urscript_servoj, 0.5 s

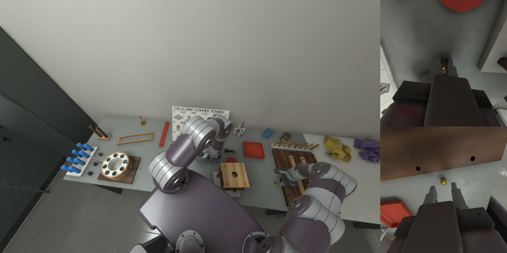R joints 12 91 -9 70 0 28 46, 530 -286 58, 0 0 -100, -84 -54 0, 38. L joints -8 61 50 65 1 3 -51, 386 143 16, 1 0 -100, -85 -53 -1, 16. Torso joints 879. Base. Head 39 54. Camera 1 45 965, 45 36 -81, 63 -78 0
servoj([0.2047, 1.5949, -0.1618, 1.2224, 0.0044, 0.4863, 0.7955]) # right
rq_move(153) # right
servoj([-0.1400, 1.0683, 0.8805, 1.1343, 0.0202, 0.0461, -0.8876]) # left
rq_move(210) # left
set_torso([0.879])
set_base([0.000, 0.000, 0.0000])
set_head([0.6759, 0.9507])

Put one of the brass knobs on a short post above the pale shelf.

servoj([0.2049, 1.5938, -0.1613, 1.2243, 0.0046, 0.4847, 0.7951]) # right
servoj([-0.1374, 0.8822, 0.9098, 1.2743, 0.0096, 0.0637, -0.8795]) # left
rq_move(255) # left
set_base([0.000, 0.000, -0.0001])
set_head([0.6740, 0.9516])
